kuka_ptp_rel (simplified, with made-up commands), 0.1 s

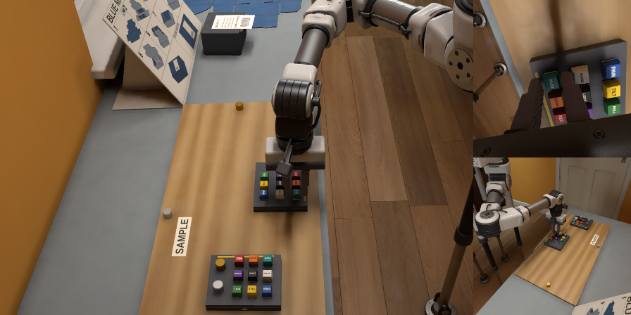R joints 61 86 -96 136 -97 88 -13, 568 47 55, 0 1 -100, 100 -1 0, 23. Torso joints 590. Base. Camera 570 855 885, 10 -73 -67, -99 -5 -9

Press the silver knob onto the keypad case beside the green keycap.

PTP_REL {A1 -1.31, A2 0.27, A3 0.74, A4 -2.77, A5 0.78, A6 0.09, A7 -1.50}
GRIP(26.7)
